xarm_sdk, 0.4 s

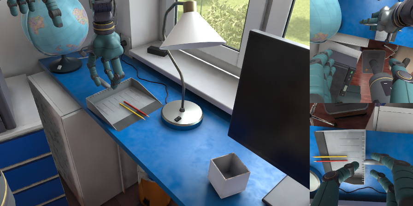R 728 125 87, 0 0 -100, 11 99 0, 158, tips 0 -23 232, 37 47 235, 0 163 206, -37 47 235. L 559 285 400, 0 0 -100, 0 -100 0, 202, tips 0 120 232, 37 -117 234, 0 -117 234, -37 -117 234. Camera 73 -682 706, 62 52 -59, 64 -77 0
right.set_servo_cartesian([728.1, 125.0, 87.2, -179.9, 0.2, 173.4])
right.set_gripper_position(667)
right.move_thumb(0.0, -23.1, 231.7)
right.move_index(36.8, 46.6, 234.9)
right.move_middle(0.0, 163.5, 206.3)
right.move_ring(-36.8, 46.6, 234.9)
left.set_servo_cartesian([559.3, 284.8, 400.5, 180.0, 0.1, 0.0])
left.set_gripper_position(850)
left.move_thumb(0.0, 119.6, 231.8)
left.move_index(36.8, -116.9, 234.5)
left.move_middle(0.0, -116.9, 234.5)
left.move_ring(-36.8, -116.9, 234.5)

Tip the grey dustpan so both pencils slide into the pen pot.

right.set_servo_cartesian([727.9, 124.9, 52.3, -179.9, 0.2, 173.4])
right.set_gripper_position(669)
right.move_thumb(0.0, -23.3, 231.7)
right.move_index(36.9, 46.3, 234.9)
right.move_middle(0.0, 164.3, 205.7)
right.move_ring(-36.9, 46.3, 234.9)
left.set_servo_cartesian([559.5, 284.6, 400.4, 180.0, 0.0, 0.0])
